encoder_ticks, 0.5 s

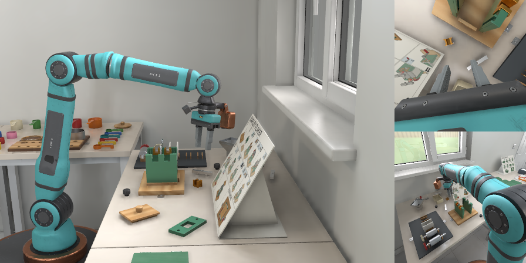R joints -5 7 95 -6 84 -50, 701 35 129, -9 -10 -99, -83 56 2, 45. Camera 1094 -1551 586, -25 94 -24, 97 25 -2
1990,2123,3124,1985,3009,1475,45

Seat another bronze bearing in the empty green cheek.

1955,2220,3084,1889,2901,1110,45
